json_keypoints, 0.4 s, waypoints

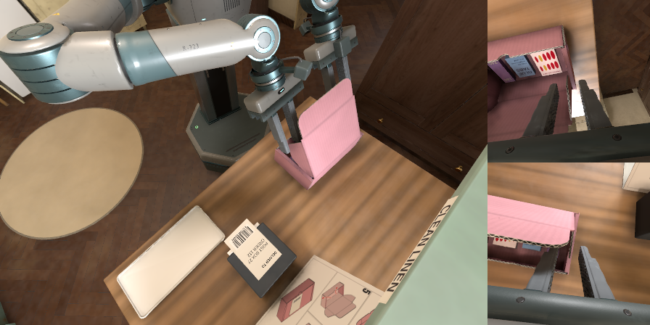R 656 -85 135, 45 11 -89, 24 -97 0, 34. L 617 112 133, 56 8 -82, -13 99 1, 34. Base. Camera 870 -313 633, -41 18 -89, 51 86 -6
{"right": {"points": [601.8, -97.5, 241.4, 649.2, -58.7, 134.8, 662.0, -110.8, 135.0]}, "left": {"points": [550.0, 102.9, 232.2, 614.0, 139.3, 133.7, 620.8, 85.6, 133.1]}, "base": [0.0, 0.0, 0.000]}

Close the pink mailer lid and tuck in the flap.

{"right": {"points": [604.6, -96.4, 245.4, 649.9, -58.0, 137.6, 662.9, -110.6, 138.0]}, "left": {"points": [552.7, 103.1, 238.1, 614.8, 138.5, 138.0, 621.4, 84.7, 137.7]}, "base": [0.2, -0.7, 0.000]}
